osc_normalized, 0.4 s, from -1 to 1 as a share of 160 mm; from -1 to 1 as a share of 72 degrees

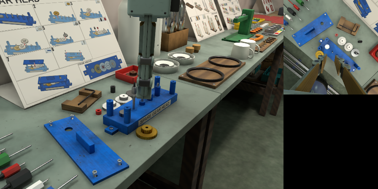R 790 318 95, 1 0 -100, 58 -82 1, 36. Base. Camera 464 774 331, 53 -73 -42, -80 -60 4

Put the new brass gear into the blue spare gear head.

[-0.226, 0.232, -0.076, -0.005, 0.003, -0.216, 0.59, 0.000, 0.000, 0.000]
